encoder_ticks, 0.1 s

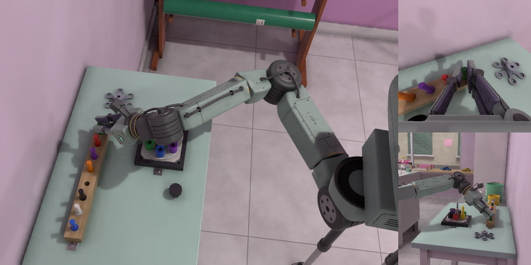R joints 62 96 -79 110 49 -77 -110, 869 -118 60, 77 -26 -59, -32 -95 0, 11. Torso joints 545. Base. Camera 558 535 1054, 4 -57 -82, -98 -17 7
2758,3143,1148,3303,2611,1168,798,11,545,0,0,2048

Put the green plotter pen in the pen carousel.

2754,3162,1172,3292,2637,1153,789,7,545,0,0,2048
